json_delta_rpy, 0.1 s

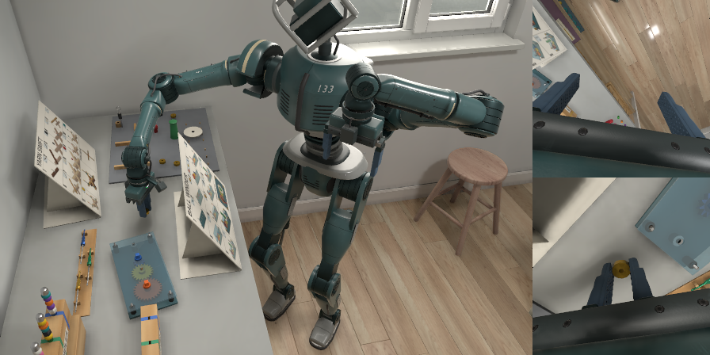R 496 -342 874, 0 0 -100, 95 32 0, 23. L 358 260 1248, 0 0 -100, -4 100 0, 110. Base. Camera 1227 604 1932, -65 -43 -63, -57 82 2

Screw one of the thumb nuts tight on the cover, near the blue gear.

{"right": {"position": {"x": 11.2, "y": 13.6, "z": -3.5}, "rotation": {"roll": 0.1, "pitch": 0.0, "yaw": 2.6}, "grip": 0.00}}
